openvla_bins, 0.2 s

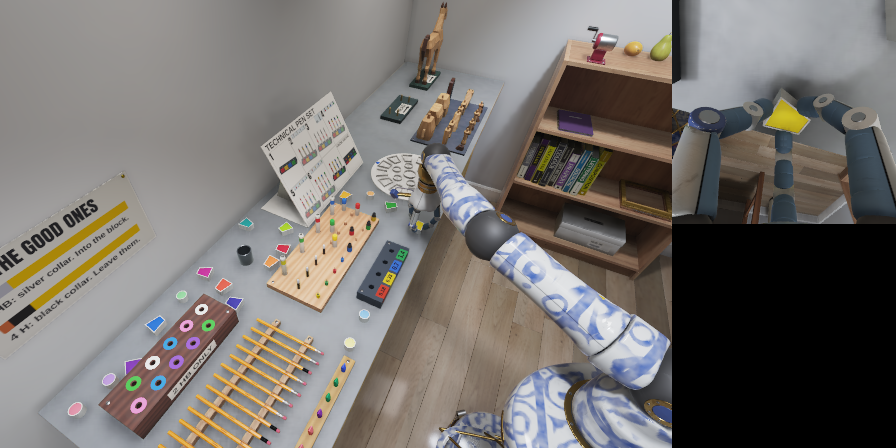R 256 3 1125, -2 71 70, 61 -55 58, 27, tips 0 -20 146, 19 11 146, -19 11 146. Base. Camera 822, 2 -71 -70

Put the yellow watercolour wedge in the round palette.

128 118 118 128 128 128 21 128 128 128 128 128 128 128 128 128 128 128 128
